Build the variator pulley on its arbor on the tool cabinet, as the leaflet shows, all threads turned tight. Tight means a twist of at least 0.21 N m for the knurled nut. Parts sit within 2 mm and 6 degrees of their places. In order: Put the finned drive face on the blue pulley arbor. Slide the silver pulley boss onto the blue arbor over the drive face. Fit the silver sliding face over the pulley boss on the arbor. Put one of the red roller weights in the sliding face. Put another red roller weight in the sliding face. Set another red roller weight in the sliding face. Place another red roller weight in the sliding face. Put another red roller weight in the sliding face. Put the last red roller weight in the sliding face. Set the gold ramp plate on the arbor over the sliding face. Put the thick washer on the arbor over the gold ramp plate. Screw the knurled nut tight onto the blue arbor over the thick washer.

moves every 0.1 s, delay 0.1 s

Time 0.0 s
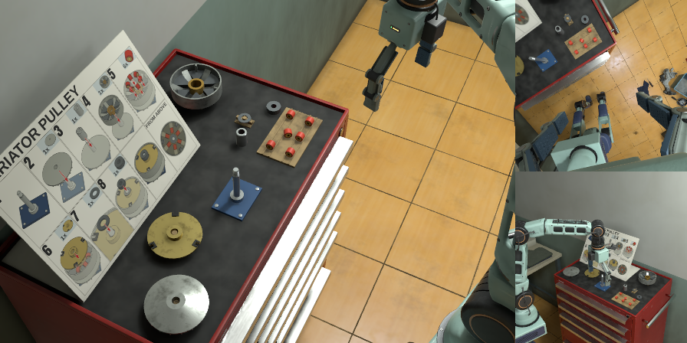C552 R559706457501600500569500573138e583636372

hold
B501499501
B502495503
B504490506
B506485510
B508481513
B510477516
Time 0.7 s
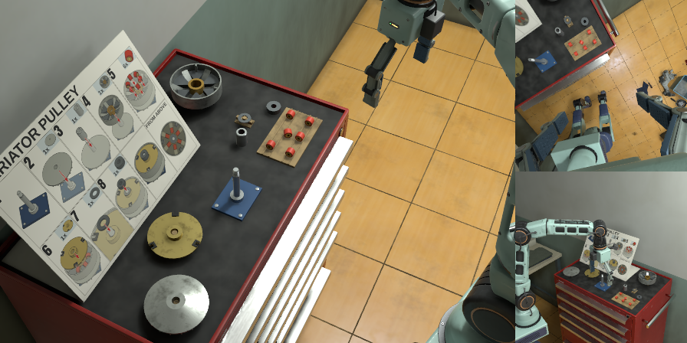C552 R559706460501600500567499574138e584636376

B511473518
B512470520
B514467521
B515465523
B516464524
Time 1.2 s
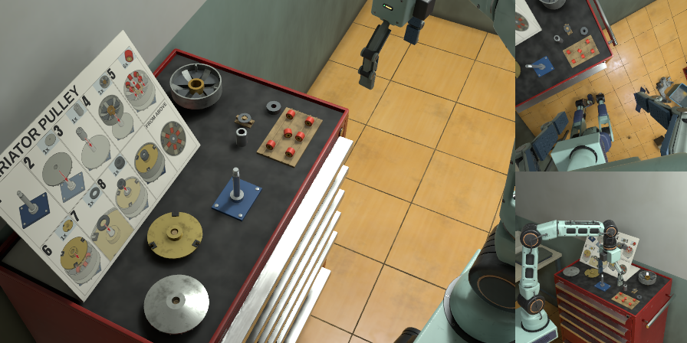C552 R557706472501600500562499578138e588636390

B516463525
B516463525
B515465524
B515465523
B514468522
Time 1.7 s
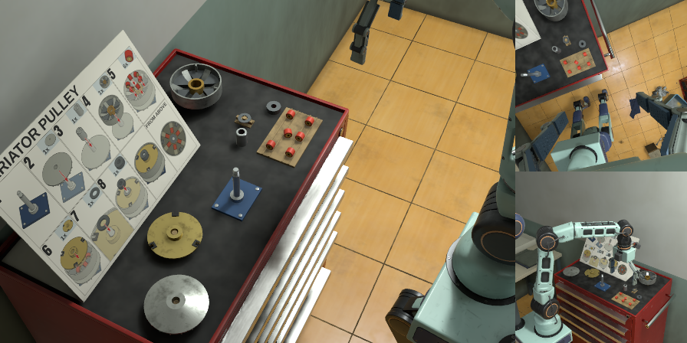C552 R553706489501600500555500584138e592636410

B513470520
B511473518
B509477516
B508481513
B507485510
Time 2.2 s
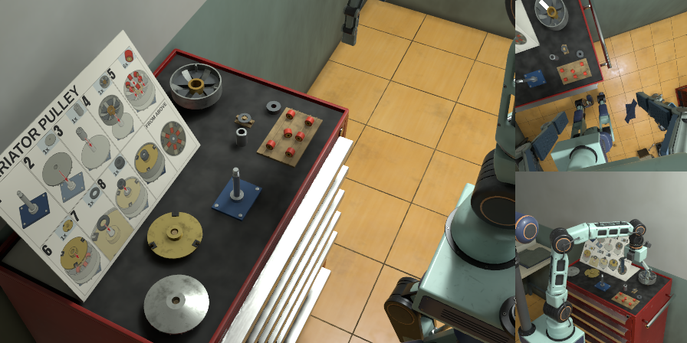C552 R549707502501600500548500588138e593636425

B504489507
B502494504
hold
hold
hold
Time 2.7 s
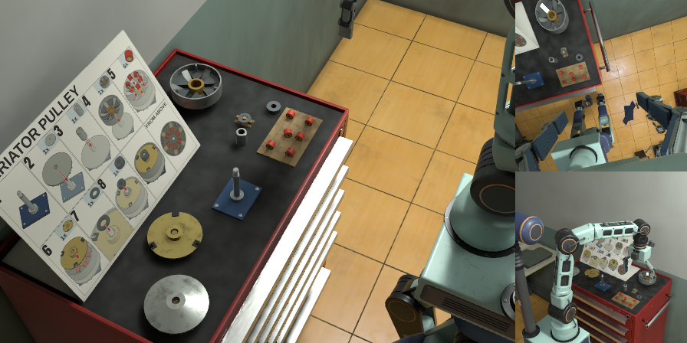C552 R548706506501600500546500589138e594636431

hold
hold
R500495500e500495500
R500486500e500486500
R500479500e500480500
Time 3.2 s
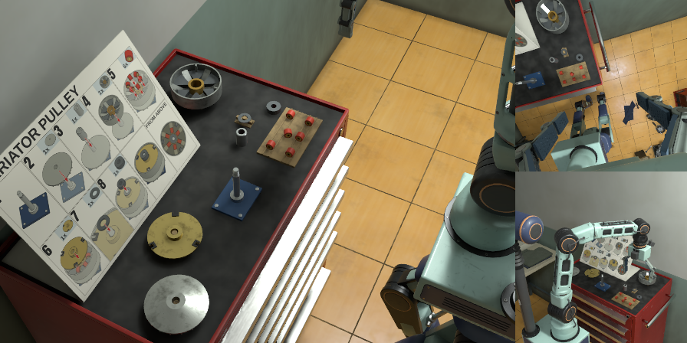C552 R548705506501600500546500589138e594636430

R500479500e500479500
R500482500e500480500
R500489500e500486500
hold
hold
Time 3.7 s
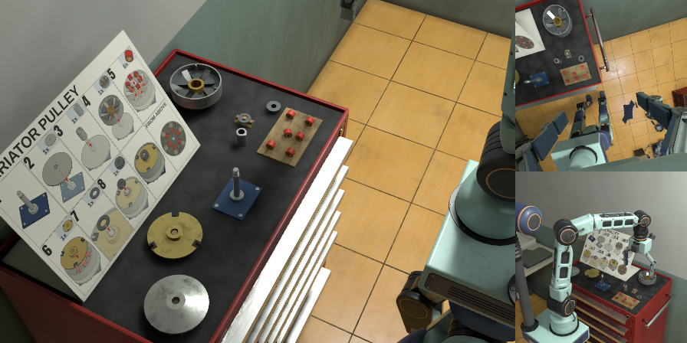C552 R548696506501600500546500589138e594626430

hold
hold
hold
R493504491
R486510480500500501500
R478515469
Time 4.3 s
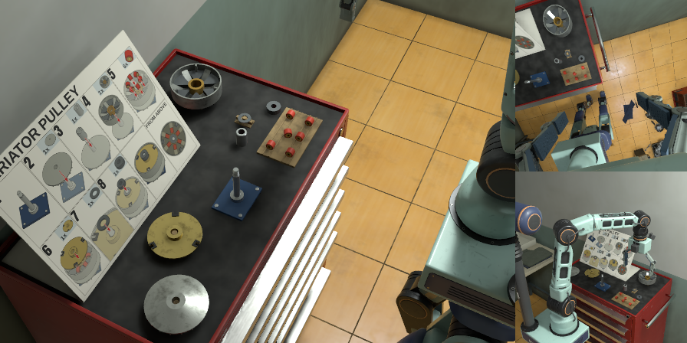C552 R547697504501600500546500589138e594626430

R473518461
R470520458
R471520459
R471520459
R471520458
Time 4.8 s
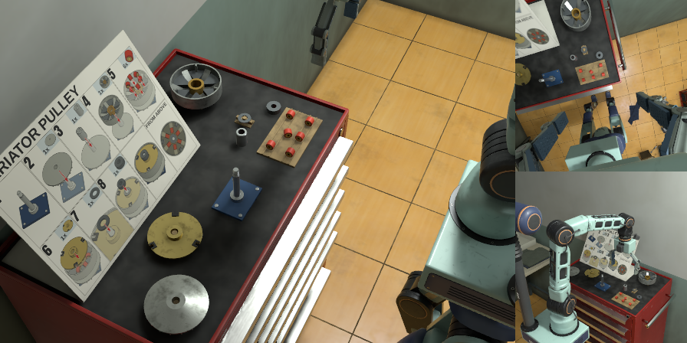C552 R532707484500600501546499589138e598625426

R472520458499500500500
R472520459
R470520459
R470520458
R471520458
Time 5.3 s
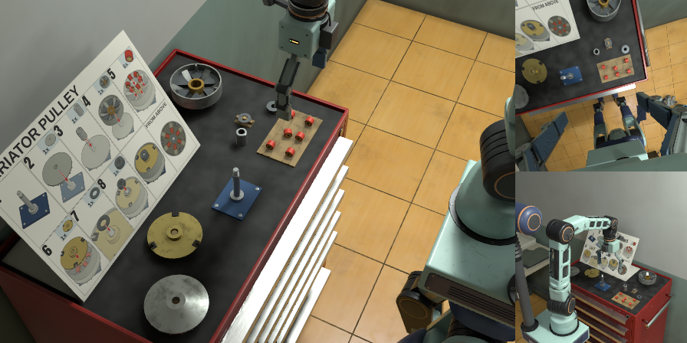C552 R516718462501600501546499589138e593625425

R471520458
R471520458
R471520459
R470521458
R471520458
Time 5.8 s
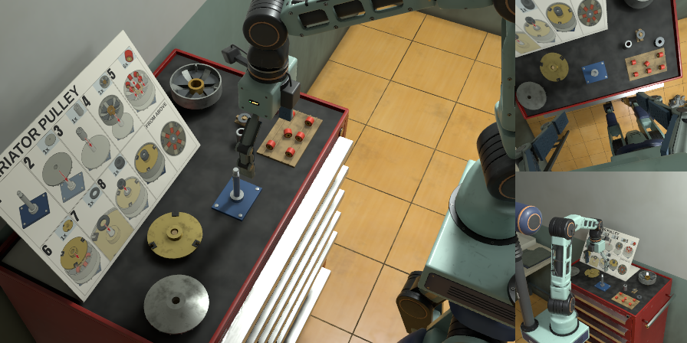C552 R500729439501600501546499589138e581628422

R471520458
R471520459
R471520459e470514484
R470520458
R471520459
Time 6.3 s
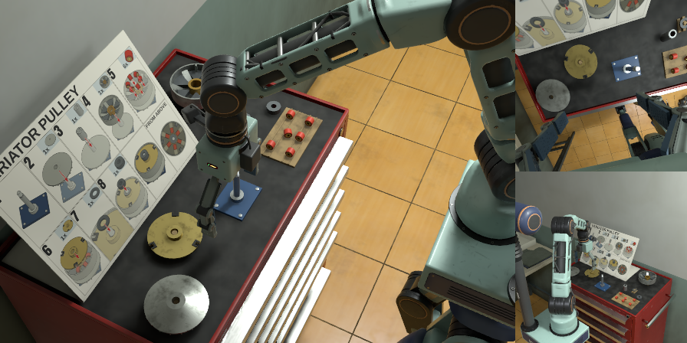C552 R484740416501600501546499589138e564634416

R471521459
R471523460499500501500
R472525461
R476526466
R480526471
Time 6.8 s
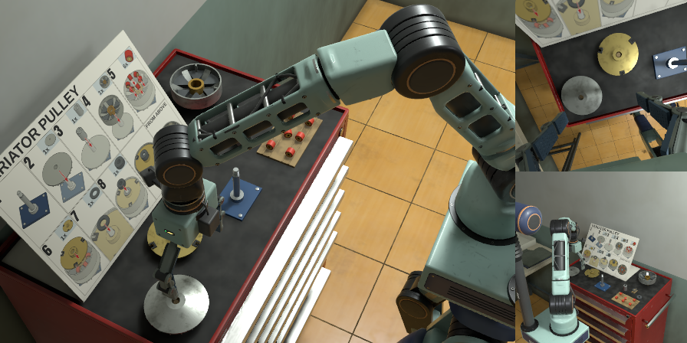C552 R468752394501600501546499589138e547646407

R487522482
R494517492
R498511498
R500506499
R500504500
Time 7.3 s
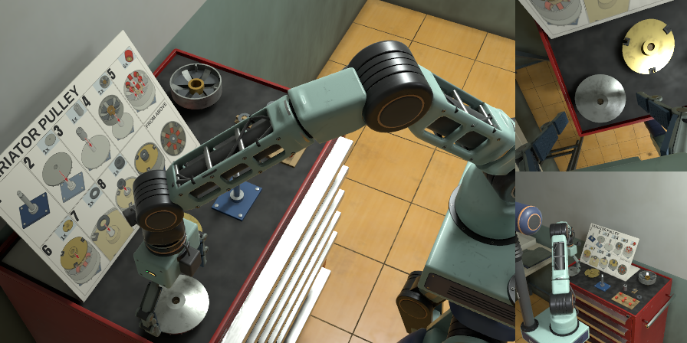C552 R462763385500600500546500589138e539654402

hold
R500501501
hold
hold
R498505501
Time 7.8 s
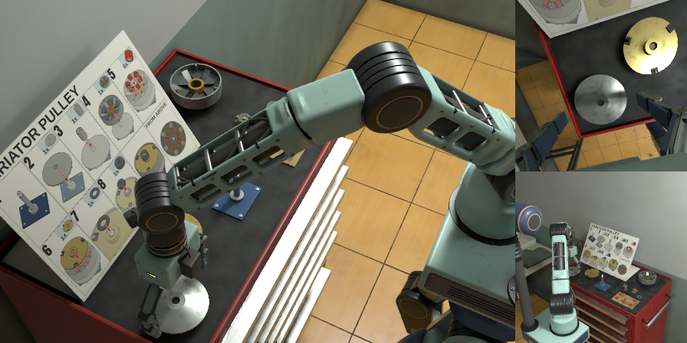C552 R462764386500600500546500589138e539654402

R497511502500500500490
R497513502
R499511501
R500507500
R500503500
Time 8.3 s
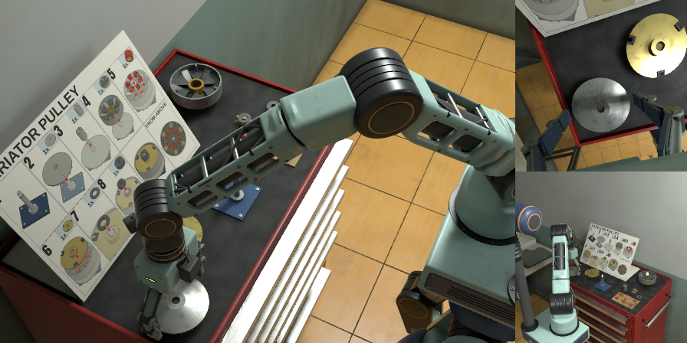C552 R461770386500600500546500589128e537657402

hold
R500500500500500500477
hold
hold
hold
hold
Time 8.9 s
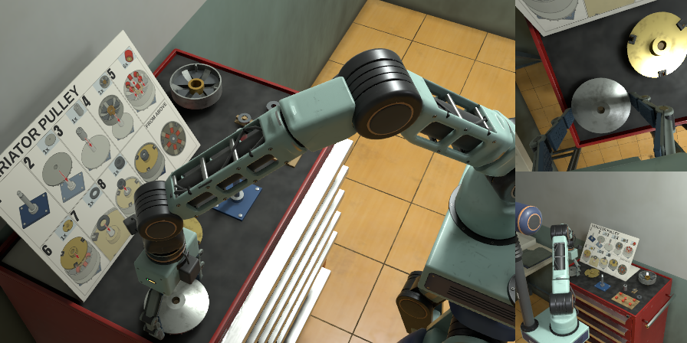C552 R461770386500600500546500589114e537657401

hold
hold
hold
R500486500
R501471502
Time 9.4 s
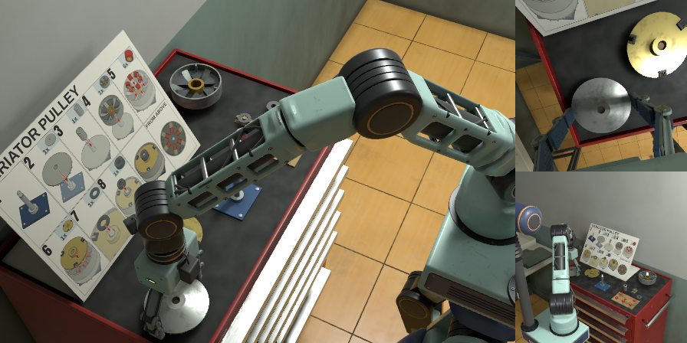C552 R461770386500600500546500589114e537657402

R502459510
R504459521
R506469535
R508481545
R509490551
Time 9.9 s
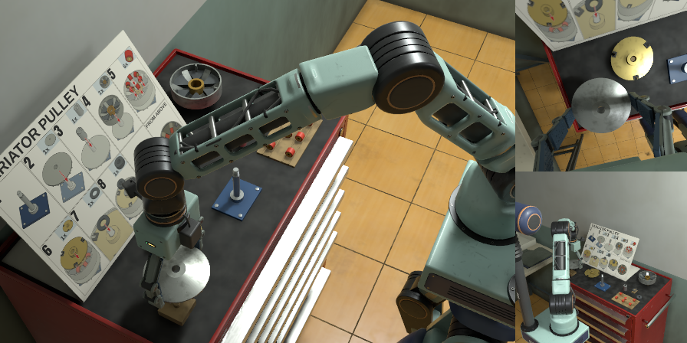C552 R463752395500600500546500589114e544649407

R510495551
R510496552
R509496550
R509496548
R508497541
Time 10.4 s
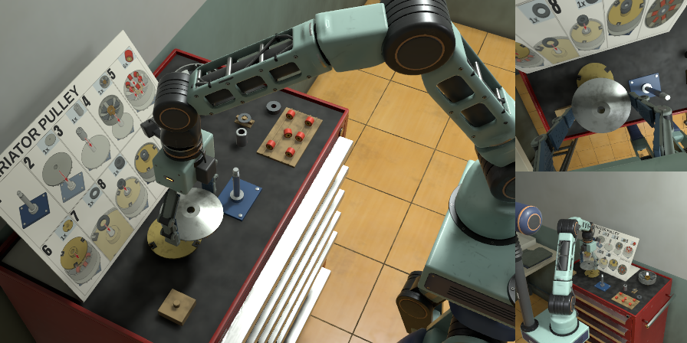C552 R468749423500600500546500589114e549643419

R506497531
R503498519
R502499511
R501499506
R501499503
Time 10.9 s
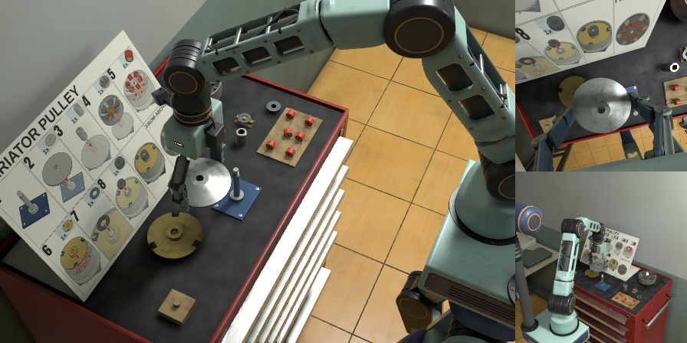C552 R471748437500600500546500589114e550642424

R500499502
hold
hold
hold
R510499505
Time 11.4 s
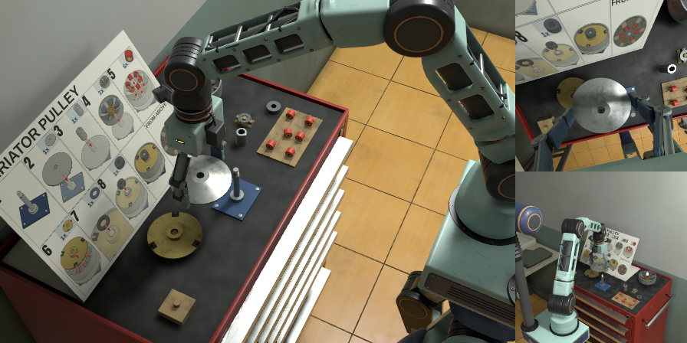C552 R471748438500600500546500589114e551642424

R521499510
R529498516
R532499517
R527500514
R519501510
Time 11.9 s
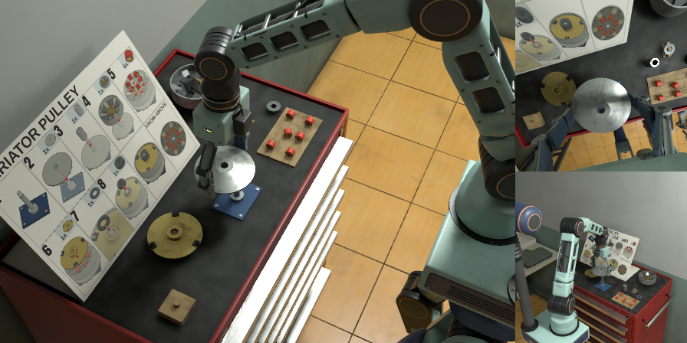C552 R484748445500600500546501589114e559637426

R509503505
R503507502
R500509500
R500510500
R500510500
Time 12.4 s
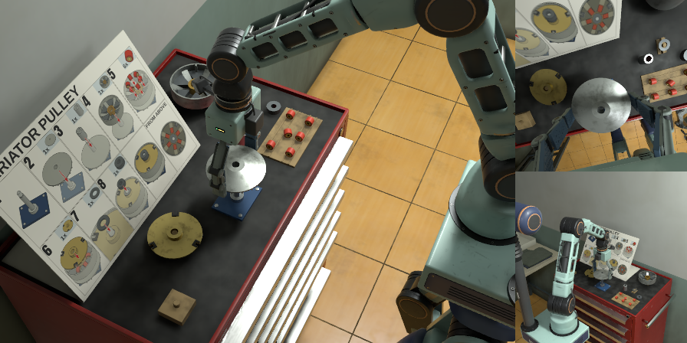C552 R487751447500600500546500589114e561636427

R500512500
R500516500
R500521500
R500525500
R500525500
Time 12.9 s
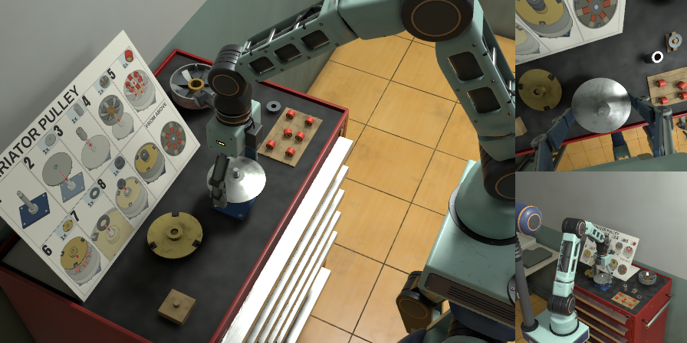C552 R487760447501600500546500589114e557638428

R500521500
R500514500
R500508500
R500506500
R500503500
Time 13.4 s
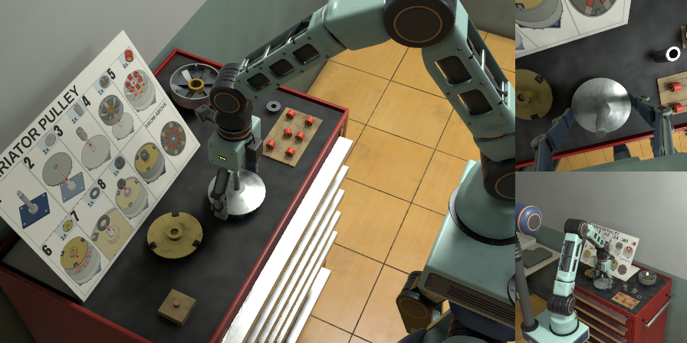C552 R487769447500600500546500589114e552641429

hold
hold
R500500500500500500514
hold
hold
hold
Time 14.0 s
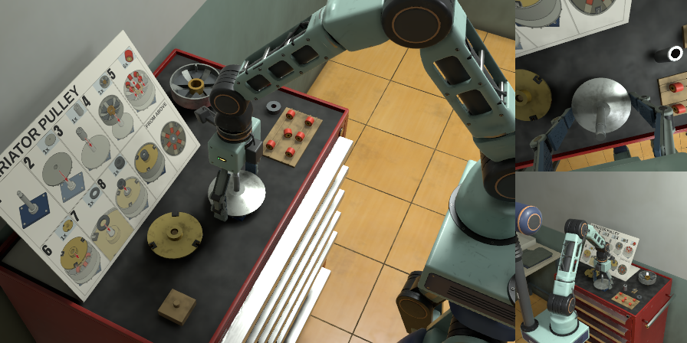C552 R487770447500600500546500589119e551642429

hold
hold
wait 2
R500489500
R500476501
R501462503
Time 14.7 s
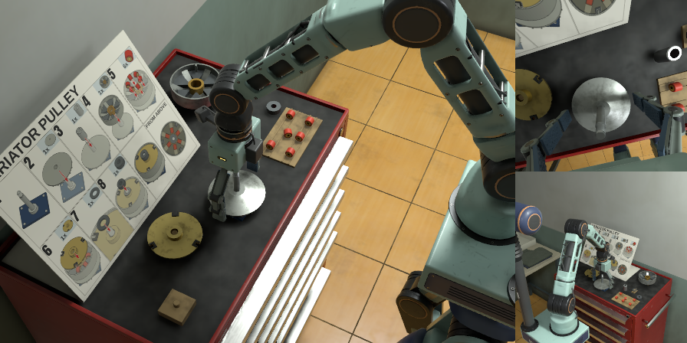C552 R487768447500600500546500589128e552641428

R500454507
R501457517
R501466529500500500460e510495503
R501483541500500500460
R502499548500500499460
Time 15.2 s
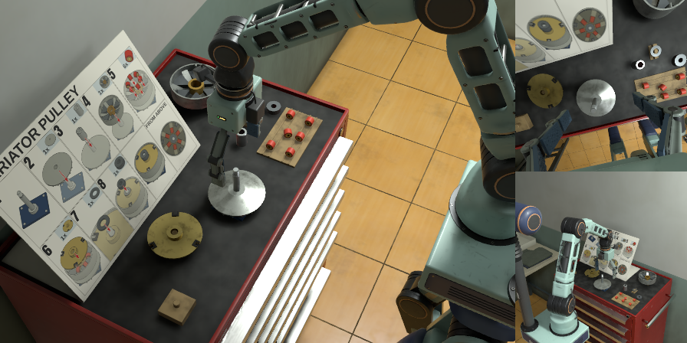C552 R488747454500600500546500589126e561635429

R502509552500500499460
R501511550500500500460
R502515542501500501460
R502521532501500500460
R501521519501500500472
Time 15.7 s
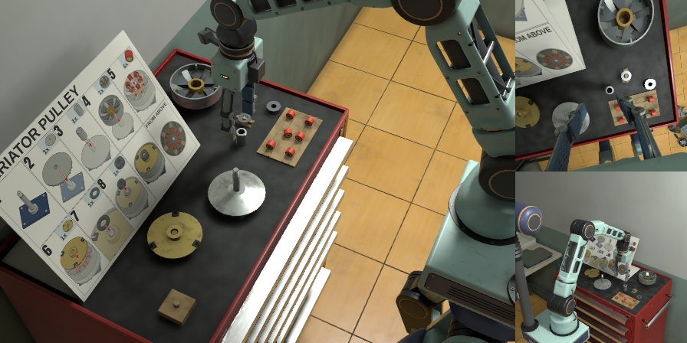C552 R489750480500600499546501589061e556640439

R499516507
R500509501
R500506500
R500504500
R500503499
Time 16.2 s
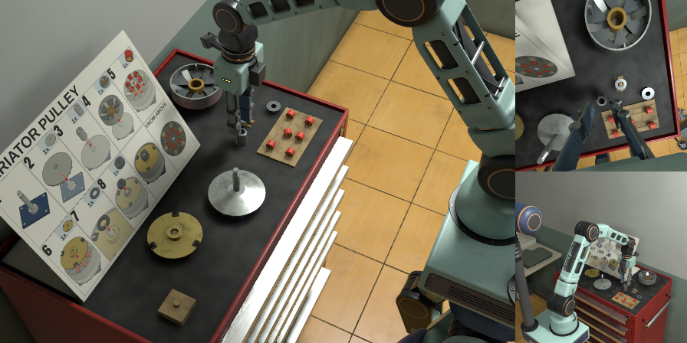C552 R489758485500600500546500589033e552644442

hold
hold
hold
R502506500
R503513499
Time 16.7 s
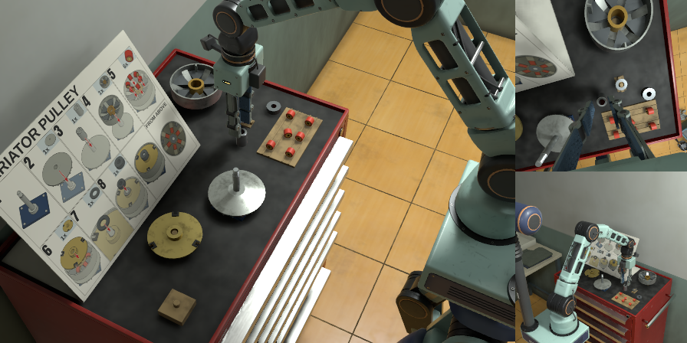C552 R489759485500600500546500589033e552644442

R502515499
R500513500
R500508500
R500503500
hold
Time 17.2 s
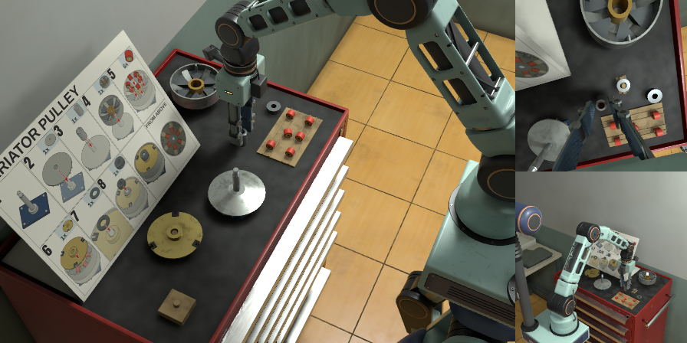C552 R490765484500600500546500589033e550646443

R500500500500500500479
hold
hold
hold
hold
hold
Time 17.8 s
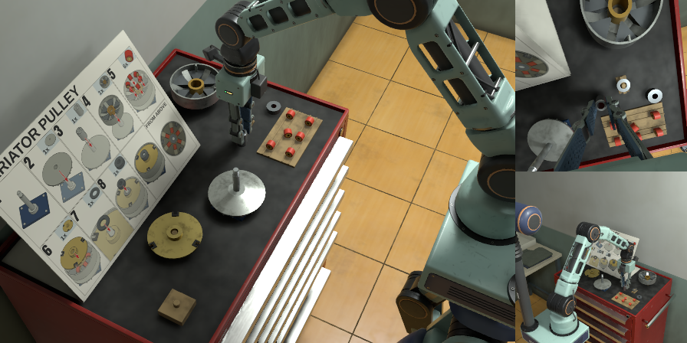C552 R490765484500600500546500589023e550646443

hold
hold
R500489497
R500477493
R499467482
